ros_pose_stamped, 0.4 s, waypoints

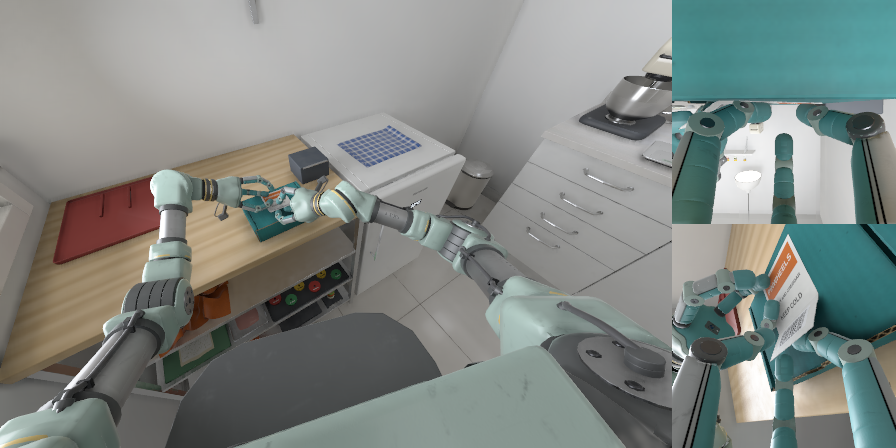R 603 8 938, 61 62 -49, -52 -15 -84, 19, tips 0 -18 147, 13 9 145, -15 9 147. L 676 48 936, 24 -84 -49, 77 47 -43, 27, tips 0 21 146, 19 -10 146, -19 -11 147. Base. Head -15 48. Camera 103 -20 1399, 64 -17 -75, -26 -97 0
right_pose: {position: {x: 0.6032, y: 0.0077, z: 0.9378}, orientation: {x: -0.749, y: 0.432, z: -0.130, w: 0.486}}
right_gripper: {position: 0.0186}
right_thumb: {thumb_x: 0.0000, thumb_y: -0.0179, thumb_z: 0.1468}
right_index: {index_x: 0.0133, index_y: 0.0091, index_z: 0.1454}
right_middle: {middle_x: -0.0154, middle_y: 0.0092, middle_z: 0.1466}
left_pose: {position: {x: 0.6759, y: 0.0475, z: 0.9361}, orientation: {x: 0.324, y: 0.799, z: -0.398, w: 0.315}}
left_gripper: {position: 0.0272}
left_thumb: {thumb_x: 0.0000, thumb_y: 0.0211, thumb_z: 0.1463}
left_index: {index_x: 0.0193, index_y: -0.0102, index_z: 0.1464}
left_middle: {middle_x: -0.0190, middle_y: -0.0110, middle_z: 0.1467}
base: {forward: 0.0000, left: 0.0000, turn_left: 0.000}
head: {pan: -0.261, tilt: 0.838}

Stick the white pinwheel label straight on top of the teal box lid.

right_pose: {position: {x: 0.6039, y: 0.0066, z: 0.9398}, orientation: {x: -0.749, y: 0.432, z: -0.130, w: 0.486}}
right_gripper: {position: 0.0263}
right_thumb: {thumb_x: 0.0000, thumb_y: -0.0187, thumb_z: 0.1468}
right_index: {index_x: 0.0227, index_y: 0.0122, index_z: 0.1471}
right_middle: {middle_x: -0.0172, middle_y: 0.0102, middle_z: 0.1467}
left_pose: {position: {x: 0.6757, y: 0.0480, z: 0.9342}, orientation: {x: 0.324, y: 0.800, z: -0.397, w: 0.313}}
left_gripper: {position: 0.0296}
left_thumb: {thumb_x: 0.0000, thumb_y: 0.0248, thumb_z: 0.1474}
left_index: {index_x: 0.0196, index_y: -0.0104, index_z: 0.1465}
left_middle: {middle_x: -0.0193, middle_y: -0.0111, middle_z: 0.1469}
